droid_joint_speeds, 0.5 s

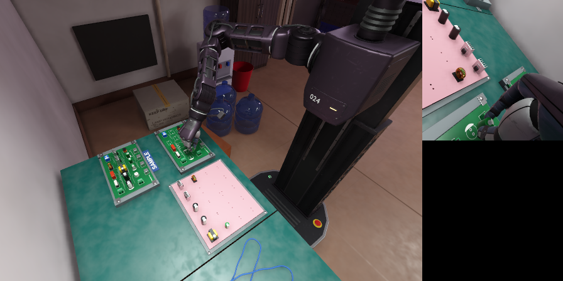R joints 83 70 -112 118 42 -38 53, 453 -234 64, 0 0 -100, 95 33 0, 3, tips 13 28 105, 13 49 106, 6 38 53, -8 35 47, -18 35 42. Torso joints 630. Base. Camera 682 225 640, -39 -57 -73, -83 56 1

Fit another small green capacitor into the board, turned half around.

[-0.16, 0.11, 0.15, 0.12, -0.31, -0.43, 0.72, 1.00, 0.000, 0.000, 0.000, 0.000, 0.000, 0.000, 0.000, 0.000, 0.000, 0.000, 0.000, 0.000, 0.000, 0.000, 0.000, 0.000, 0.000, 0.000, 0.000]
